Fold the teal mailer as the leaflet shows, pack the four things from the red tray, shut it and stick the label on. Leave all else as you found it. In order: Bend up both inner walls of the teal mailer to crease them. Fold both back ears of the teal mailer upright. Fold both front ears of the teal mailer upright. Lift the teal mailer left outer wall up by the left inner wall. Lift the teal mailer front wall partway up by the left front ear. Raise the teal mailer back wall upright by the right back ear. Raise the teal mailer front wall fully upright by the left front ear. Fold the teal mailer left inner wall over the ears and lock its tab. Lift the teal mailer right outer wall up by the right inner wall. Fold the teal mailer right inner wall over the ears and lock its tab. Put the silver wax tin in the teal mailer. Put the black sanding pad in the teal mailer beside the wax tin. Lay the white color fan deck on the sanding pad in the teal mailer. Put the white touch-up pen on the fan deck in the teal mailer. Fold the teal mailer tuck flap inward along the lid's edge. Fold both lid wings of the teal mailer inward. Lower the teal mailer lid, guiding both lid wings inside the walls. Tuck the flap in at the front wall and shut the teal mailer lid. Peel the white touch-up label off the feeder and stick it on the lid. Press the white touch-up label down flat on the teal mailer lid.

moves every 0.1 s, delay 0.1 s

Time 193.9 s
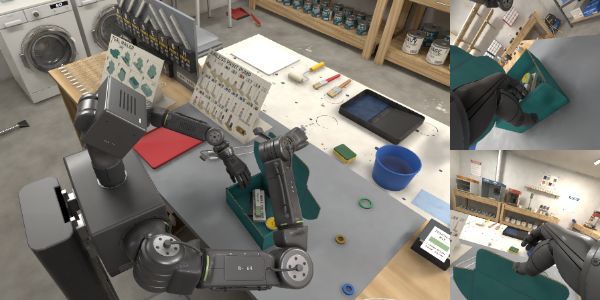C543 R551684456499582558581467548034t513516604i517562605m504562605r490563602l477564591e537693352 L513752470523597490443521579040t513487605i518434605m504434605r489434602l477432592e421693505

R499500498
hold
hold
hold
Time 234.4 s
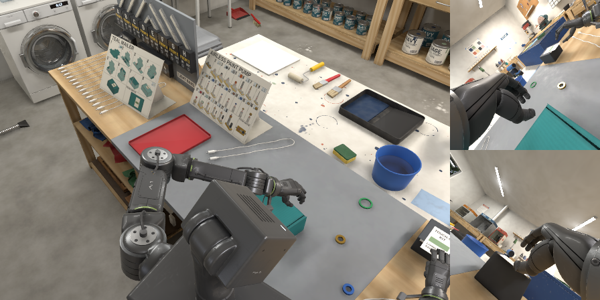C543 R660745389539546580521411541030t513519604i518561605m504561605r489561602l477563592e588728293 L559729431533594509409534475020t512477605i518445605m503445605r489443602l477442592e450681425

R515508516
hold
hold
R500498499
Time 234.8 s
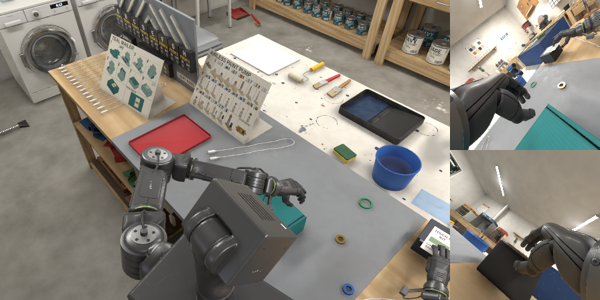C543 R666751395539546580521411542030t513519604i518561605m504561605r489561602l477563592e593722309 L559729431533594509409534475020t512477605i518445605m503445605r489443602l477442592e450681425

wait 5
R499499498
hold
hold
hold
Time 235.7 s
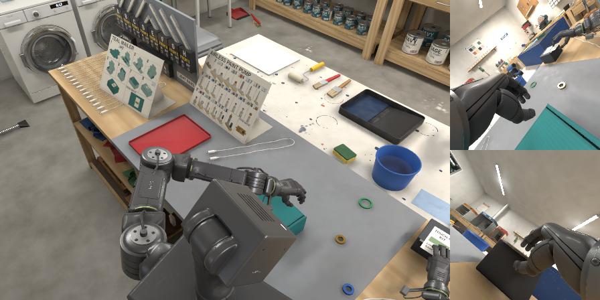C543 R667751395539547579521412542030t513519604i518561605m504561605r489561602l477563592e593721309 L559729431533594508409534475020t512477605i518445605m503445605r489443602l477442592e450681425

Rt500501500i500497500m500497500r500496500l500497500
Rt500504500i500495500m500495500r500494500l500495500
Ri500495500m500495500r500494500l500495500
Ri500495500m500495500r500494500l500495500
Rt500503500i500495500m500495500r500494500l500495500
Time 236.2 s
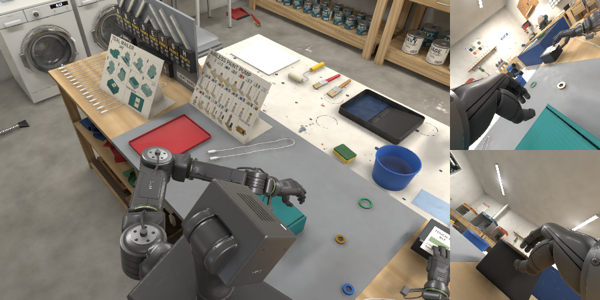C543 R667751395539547579521412542023t513522604i518556605m504557605r489556603l477559592e593721309 L559729431533594508409534475020t512477605i518445605m503445605r489443602l477442592e450681425

Ri500495500m500495500r500494500l500495500
Rt500503501i500495500m500495500r500494500l500495500
Rt500503500i500494500m500495500r500494500l500495500
Rt500504500i500494500m500495500r500494499l500495500
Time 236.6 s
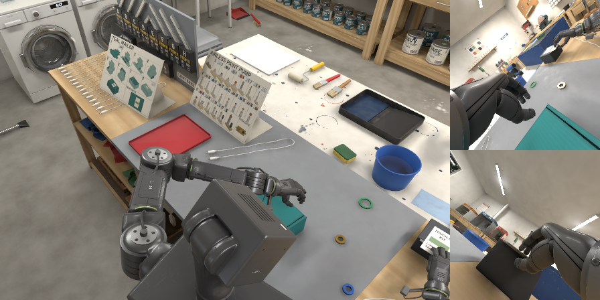C543 R667751395539547579521412542014t513524604i518551606m504551606r489549603l477553592e593721309 L559729431533594508409534475020t512477605i518445605m503445605r489443602l477442592e450681425

Rt500506500m500499500r500499499l500494500
Ri500500499m500500499l500494500
Rt500505500
Rt499505500i500500499
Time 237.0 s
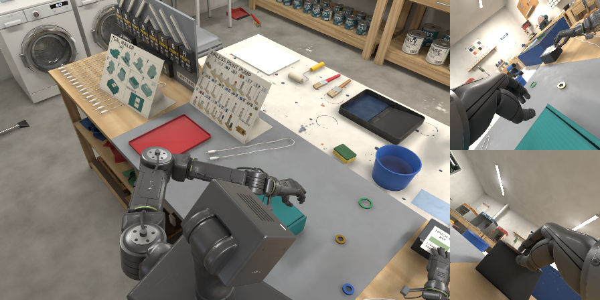C543 R667751395539547579521412542006t513530605i518548606m503549606r489547602l476545592e593721309 L559729431533594508409534475020t512477605i518445605m503445605r489443602l477442592e450681425

Rt499505500
Rt500502500l501501500
Rt501505498i500496499m500498499
Rt501507496i499495498m500497499l500501500
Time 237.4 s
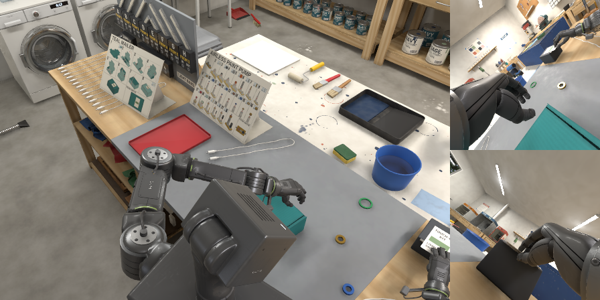C543 R667751395539547579521412542003t512534605i518549605m503549605r489547602l477544592e593721309 L559729431533594508409534475020t512477605i518445605m503445605r489443602l477442592e450681425

Rt501509496i499493498m500496499r500498499l500499500
Rm500496499
R498487497t501509497i500493498m500495498
R496467495500500499500t501510496i500492497
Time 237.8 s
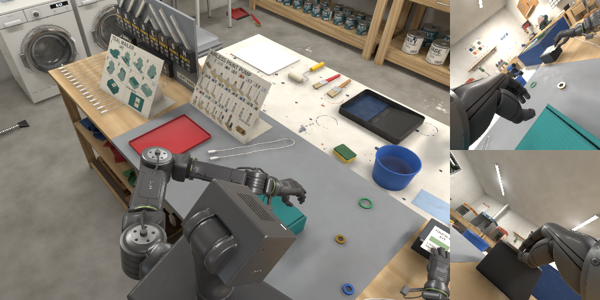C543 R667751395539547579521412542000t513536603i517548605m503548605r489547602l477544592e593721309 L559729431533594508409534475020t512477605i518445605m503445605r489443602l477442592e450681425

R491447493502500498500t501511496r501499500
R484434491504500496500t501511496i499491497
R472439493505499495500t501511496i499491497m500496499
R457455497505498495500t501512495i499491496r500499500
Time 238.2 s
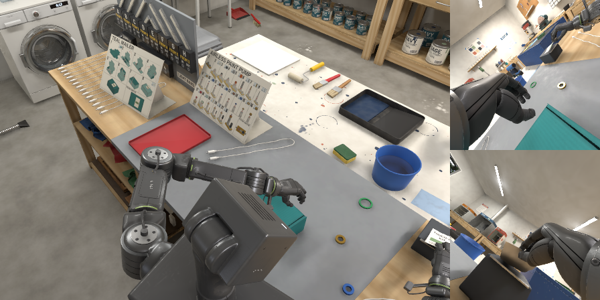C543 R665738394540545580520411541000t513538603i518547605m503547605r490546602l477543592e593725298 L559729431533594508409534476020t512477605i518445605m503445605r489443602l477442592e449681425

R443474501505496495500i500490496m501495498
R434488503505496496500t501513494l500499500
R430496503505495496500
R429499503504496497500
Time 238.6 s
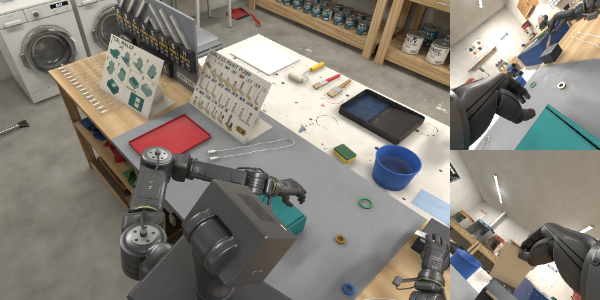C543 R650727394540540583514408537000t513538603i518546605m504547605r490545602l477543592e587730288 L559729431533594508409534475020t512477605i518445605m503445605r489443602l477442592e450681425

R428501503504496497500
R428501504504496497500
R429502504504495497500
R429502504504495497500
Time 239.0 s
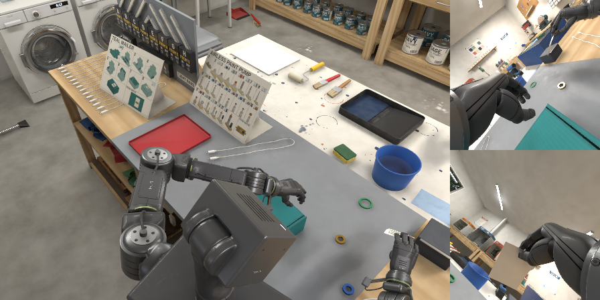C543 R627727395538535586510406534000t513538603i518546605m504547605r490545602l477543592e572738285 L559729431533594508409534475020t512477605i518445605m503445605r489443602l477442592e450681425

R429502504504495497500
R429502504503496497500
R429501504503496497500t501512495m500494497r500499500
R430501503503496497500
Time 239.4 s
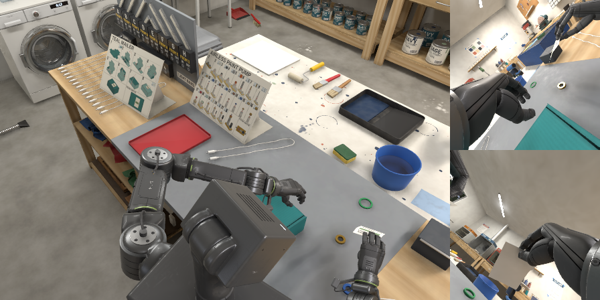C543 R604727396535530589505405531000t513538603i518546605m504547605r490545602l477543592e557743283 L559729431533594508409534475020t512477605i518445605m503445605r489443602l477442592e450681425

R430502503504495498500
R430502503504495498500e450501500
R430502504504495497500
R430501504503495497500e456496499
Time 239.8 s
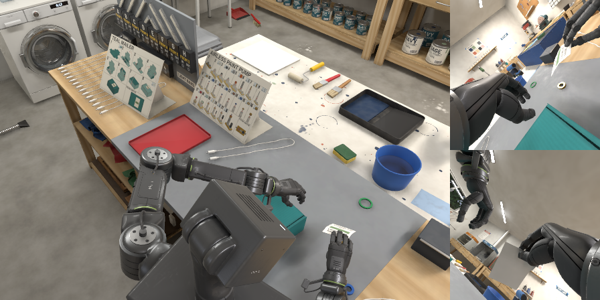C543 R581728397532526591501404527000t513538603i518546605m504547605r490544602l477543592e541744282 L559729431533594508409534475020t512477605i518445605m503445605r489443602l477442592e450681425

R442501503503496497500e468496497
R463500501
hold
hold
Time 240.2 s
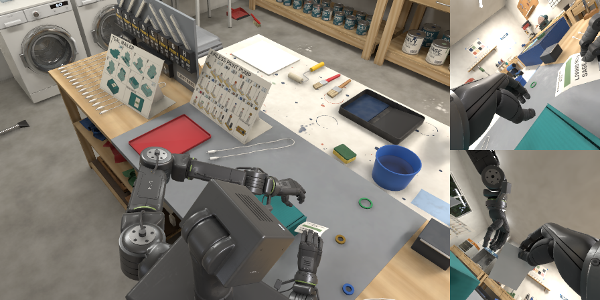C543 R561728399529522593497403524000t513538603i518546605m504547605r490544602l477543592e528743282 L559729431533594508409534475020t512477605i518445605m503445605r489443602l477442592e450681425

hold
hold
hold
hold
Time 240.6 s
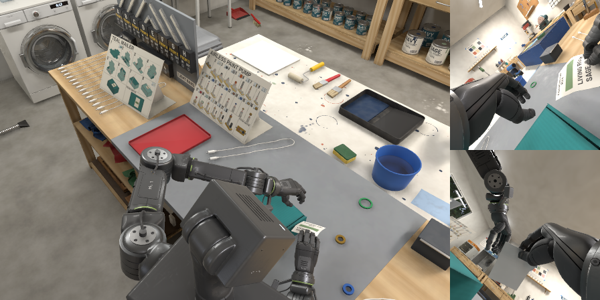C543 R560728399528522593497403524000t513538603i518546605m504547605r490544602l477543592e528743281 L559729431533594508409534475020t512477605i518445605m503445605r489443602l477442592e450681425

R500500499
R501501499
hold
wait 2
Rt501511496i498490496m500493497r500499500
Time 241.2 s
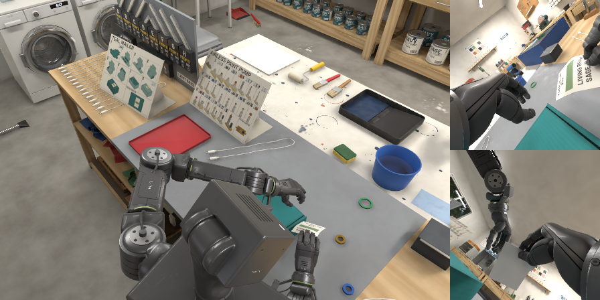C543 R561729399528522593497403524000t513538603i518546605m504547605r490544602l477543592e528743281 L559729431533594508409534475020t512477605i518445605m503445605r489443602l477442592e450681425

B500505497
B501514492
B501525486
B502535481
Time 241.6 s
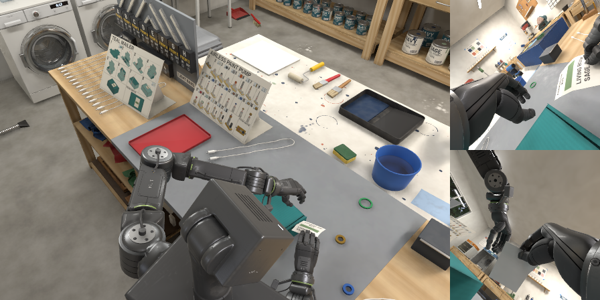C543 R559729400530522593498403524000t513537604i517546605m503545605r490543602l477543592e524743284 L558729432533594508409534477020t512477605i518445605m503445605r489443602l477442592e448681429

B502544475
B503551471
B504557467
B505562465
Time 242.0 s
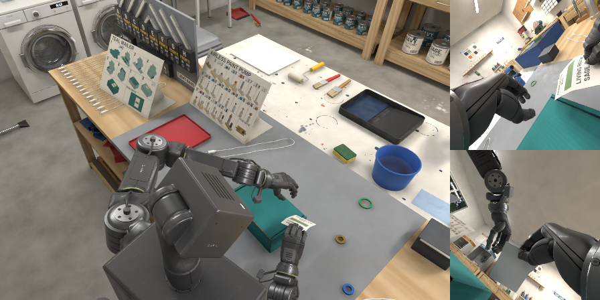C543 R551729406536522591499403524000t513537604i517546605m503545605r490543602l477543592e511743291 L552729438534594506407534484020t512477605i518445605m503445605r489443602l477442592e444681440

B505565463
B504566463
B504566463
B504564464
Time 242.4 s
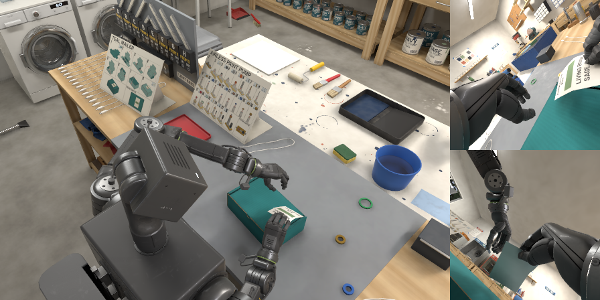C543 R541729417546522586501403524000t513537604i517546605m503545605r490543602l477543592e490743306 L546729448534594502406534493020t512477605i518445605m503445605r489443602l477442592e438681461

B504561465
B504555468
B503548473
B503540478
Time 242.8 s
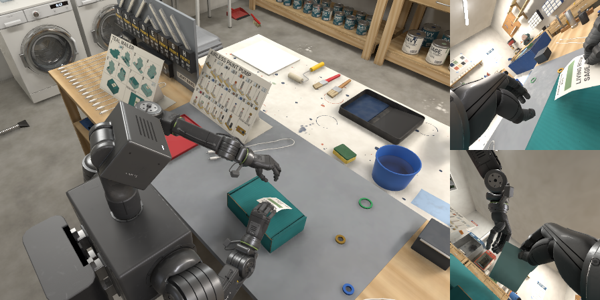C543 R533729427554522581504403524000t513537604i517546605m503545605r490543602l477543592e470743322 L540729458534594498406534503020t512477605i518445605m503445605r489443602l477442592e435681482

B502531483
B501521488
B500510494
hold
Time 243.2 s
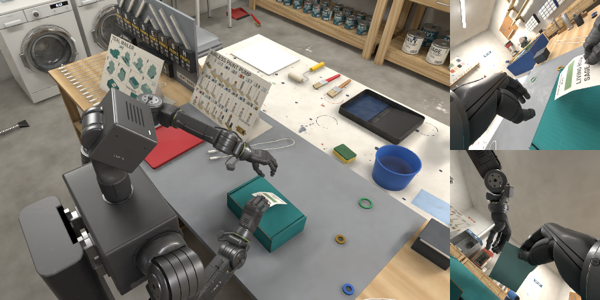C543 R529729432557522579505403524000t513537604i517546605m503545605r490543602l477543592e460743331 L538730463534594497406534507020t512477605i518445605m503445605r489443602l477442592e434681493

hold
hold
Rt500511495m500495497r500499500
hold
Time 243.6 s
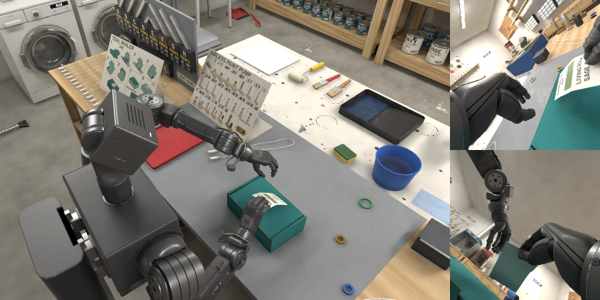C543 R530729431557522579505403523000t513537604i517546605m503545605r490543602l477543592e460743332 L538729462534594497406534507020t512477605i518445605m503445605r489443602l477442592e434681493

hold
hold
hold
R501503498500501507500 L508505488501500505500
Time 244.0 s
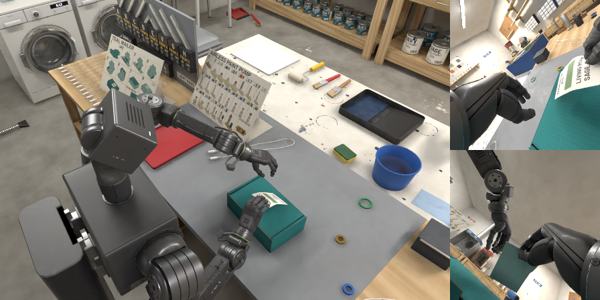C543 R529729432557522579505403524000t512537604i517546605m503545605r490542602l477543592e460743332 L538729463534594497406534507020t512477605i518445605m503445605r489443602l477442592e433681494

R502508499499502513500e498500499 L516512477501500510500
R504518500498502519500e497499500 L523517468501500514500
R504527499498502520500e498499500 L525518466502499515500
R503532499499502517500e497499501 L522515469502499514500
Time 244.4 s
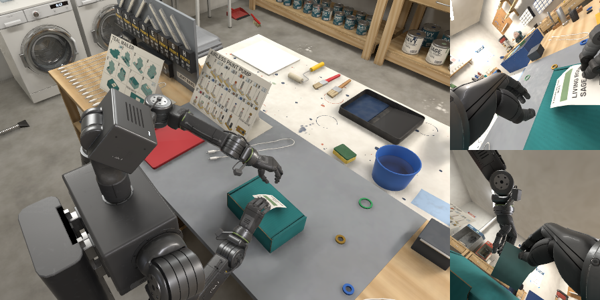C543 R530732432555531578519405525000t512537604i517546605m503545605r490542602l477543592e459743332 L543733456524597497403524507020t512477605i518445605m503445605r489444602l477442592e441680491

R501530499499501512500 L518513474502499511500
R500521499 L516516477501500511500
R500511499 L516521478501500512500
L513522483
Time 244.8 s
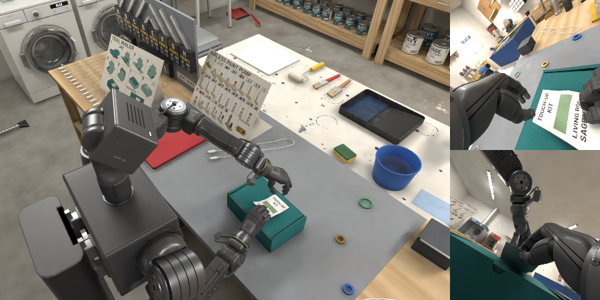C543 R531742432551539577531408525000t512537604i517546605m503545605r490542602l477543592e459743332 L549739448510599499401510507020t512477605i518445605m503445605r489444602l477442592e455679485

Ri500489495r500499500 L507519489501500506500
L502514496
L499510499
L499507499
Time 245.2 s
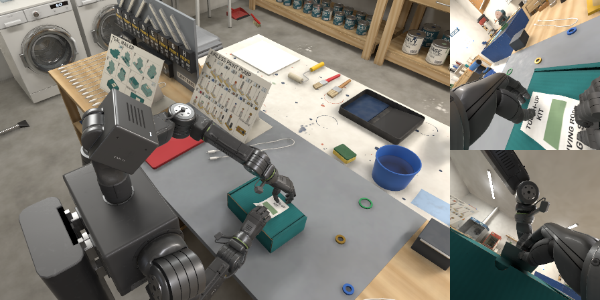C543 R531742432551539576532409526000t512537604i517545605m503545604r490541602l477543592e459743332 L551745445503600500400503507020t512477605i518445605m503445605r489444602l477442592e462681479

L499507499
Lt501500500
hold
Lt502500500
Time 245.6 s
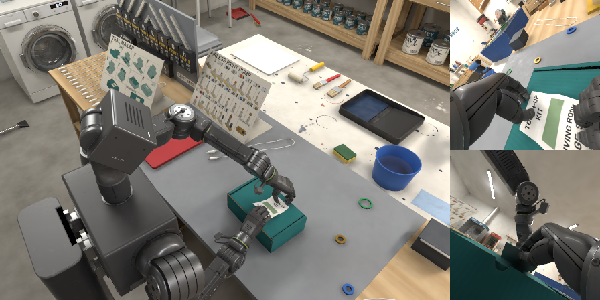C543 R531742432551539576531409526000t512537604i517545605m503545604r490541602l477543592e459743332 L551746445503600500400503507020t511477604i518445605m503445605r489444602l477442592e462682479

hold
L500506500500500499500
hold
Lt503500501m500499500
Rt500506498i500495498m501498499
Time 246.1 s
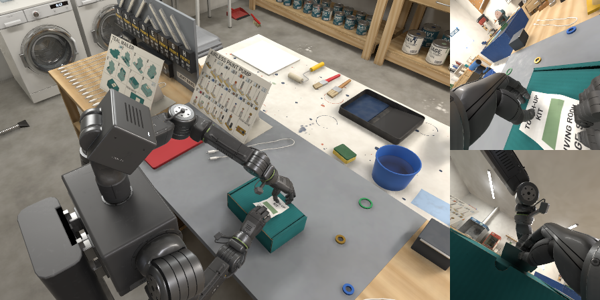C543 R531742432551539576531409526000t512537604i517545605m503545604r490541602l477543592e459743332 L551746445503600500400503507020t512477604i518445605m503445605r489444602l477442592e462682479

R500498500t501500500i500499500m500499500
R500497500t500499500i500501500m500501500r500501500l500501500
R500496500t500498500i500502500m499502500r500502500l500502500 Lt503500501
R499496499t500498500i500502500m500503500r500503500l500503500
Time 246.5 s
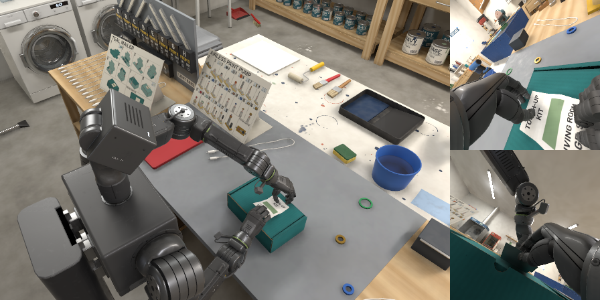C543 R531742432551539576531409526000t511535604i517546605m503546605r490542602l477543592e459743332 L551745445503600500400503507020t512477604i518445605m503444605r489444602l477442592e462682479

R499496499t500497500i500503500m500503500r500504500l500504500e501500497
R497497497t501489500i500509500m500508500r500512500l499512500e500500496
R496498496t502485499i500511500m500510500r500510500l500514500e499500495
R495499495t503486499i501508500r500508500e498500494
